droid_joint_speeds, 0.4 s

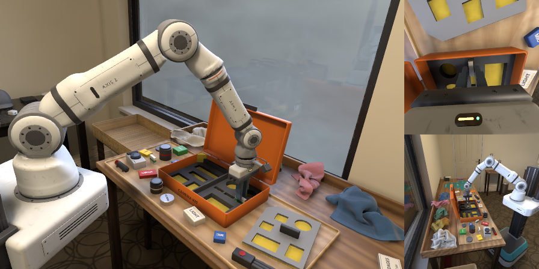R joints 50 52 93 0 34 -115, 437 -444 70, 1 -1 -100, -91 41 -1, 18. Torso joints 573. Camera -399 -601 645, 86 33 -39, 37 -93 5

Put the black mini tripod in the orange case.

[0.27, -0.22, 0.15, 0.00, 0.08, -0.40, 0.60, -0.001]
